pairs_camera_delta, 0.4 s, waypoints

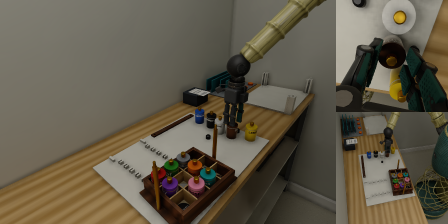R 281 31 875, 5 90 44, 76 -32 57, 40. Base. Camera 1390, -6 -89 -44

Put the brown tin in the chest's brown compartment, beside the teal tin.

position x=+0 y=+2 z=+1 rotation rx=+0.0 ry=-0.4 rz=-0.3 grip=-10 | base forward=+0 left=+0 turn_left=+0.0
